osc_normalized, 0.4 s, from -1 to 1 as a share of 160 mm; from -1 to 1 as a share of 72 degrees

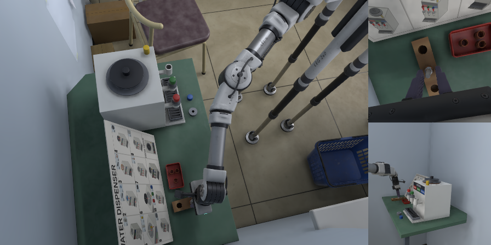R 755 501 52, 20 -3 -98, -10 -100 1, 26. Base. Camera 861 561 1121, -15 -32 -94, -95 30 5

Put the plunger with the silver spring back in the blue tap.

[0.003, -0.001, 0.001, 0.000, 0.000, 0.000, 0.82, 0.000, 0.000, 0.000]
